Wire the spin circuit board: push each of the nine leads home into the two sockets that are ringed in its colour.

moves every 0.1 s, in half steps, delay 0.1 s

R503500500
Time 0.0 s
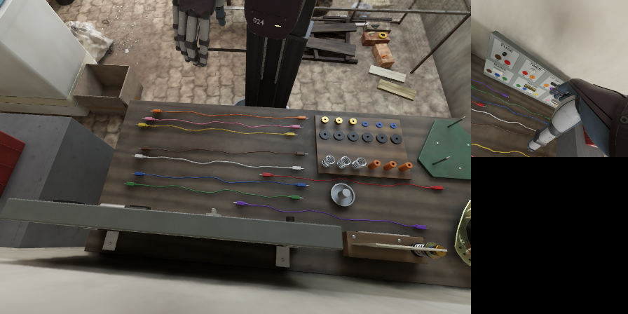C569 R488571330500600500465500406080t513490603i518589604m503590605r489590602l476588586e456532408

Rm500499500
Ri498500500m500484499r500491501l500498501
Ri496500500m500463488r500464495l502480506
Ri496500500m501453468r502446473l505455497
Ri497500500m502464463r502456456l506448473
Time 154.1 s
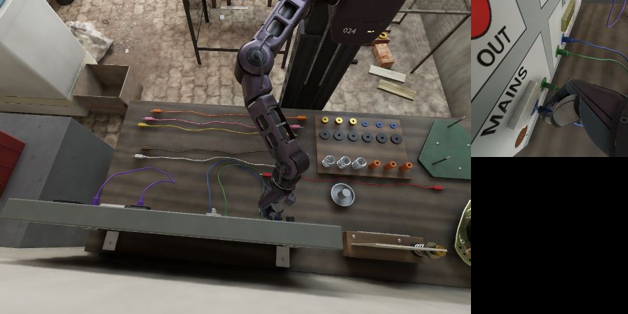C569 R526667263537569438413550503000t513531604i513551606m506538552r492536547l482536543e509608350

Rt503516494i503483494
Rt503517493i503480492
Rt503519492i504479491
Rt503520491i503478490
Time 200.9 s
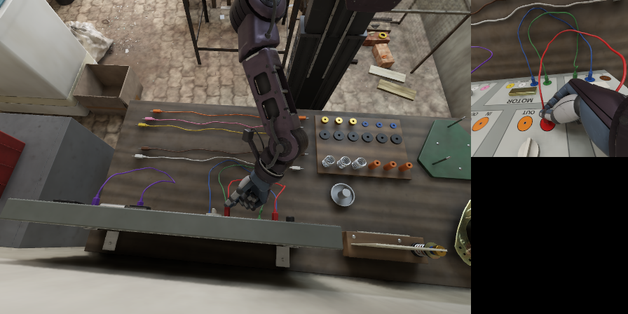C569 R494631268423520440526597499000t517534605i514548606m506538554r491535548l482535543e509573349

hold
hold
hold
hold
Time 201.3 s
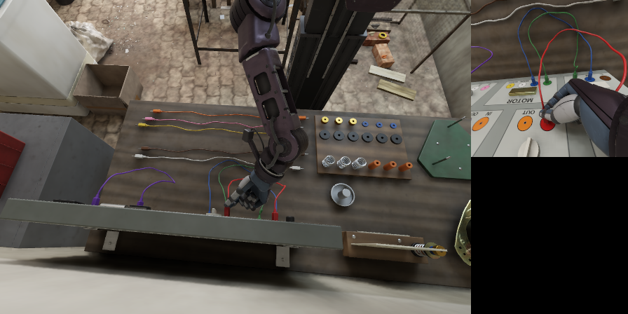C569 R494631268423520440526597499000t517534605i514548606m506538554r491535548l482535543e509573349

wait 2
R502494482t497511496i502488496
Rt497514495i502485494
R502494482m500500499r500501499
R502494482
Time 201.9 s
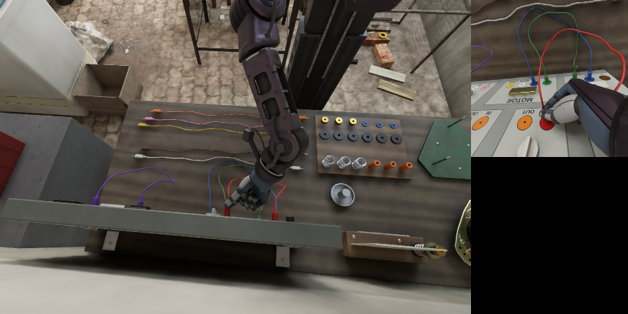C569 R494630267423520440526597499000t516534605i514547606m506538554r491535548l482535543e509572349

R501496486
R498496486t498510497i502491497
Rm500500501r500500501l500500501
R498498486
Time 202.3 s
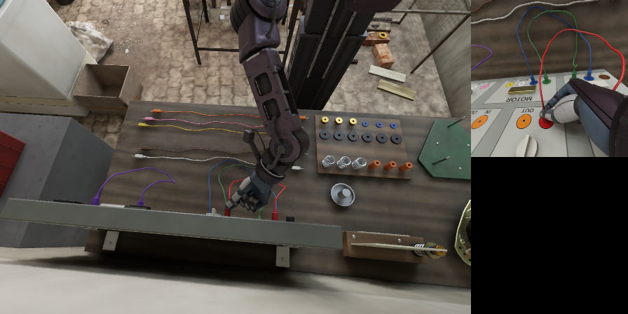C569 R495630267423520440526596499000t516534605i514547606m506538553r491536547l482535543e509572349

Rm500499502r500499502l500499502
R498498489
hold
hold
R494502497
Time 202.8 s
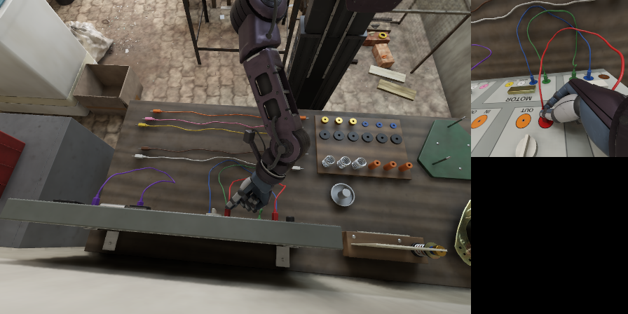C569 R495630267423520440526596499000t516535605i515547606m506537555r491535550l481534545e509572349

R494504505
R494504508
R495502510m500500501r500500501l501500500
R498502510t499506498i500494498m500500502r500500502l501500501
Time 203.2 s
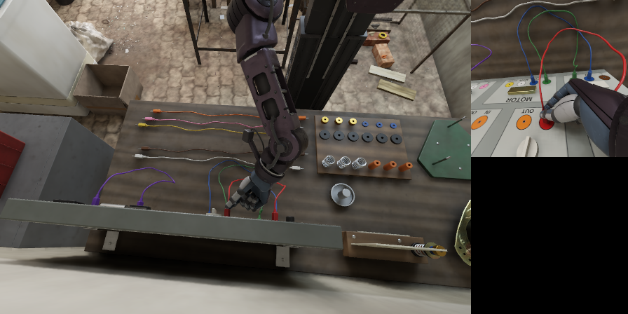C569 R494631268423520439526597498000t514534605i514547606m506537555r491535550l482534545e507572351

R501500510t499498499i499501499m500500505
R509498513t500492499i499506499m500500505l501498503
R522494521t500492499i499507500m500500502r500500502
R547488530500498500500m500500502
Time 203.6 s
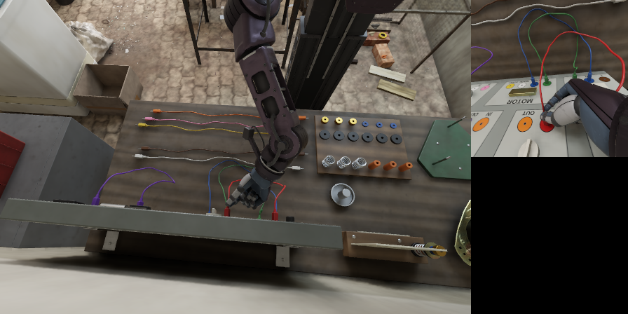C569 R496631270423520439526597498003t513528605i513551605m506536560r491535552l483532548e506571352

R572486537499496501500t500497500m500500502r500500502l500500501
R592488530497494500500i500501500r500500502e513484491
R603494517497490500500l500500501e529488479
R605498505497490500500l500500501e541492473
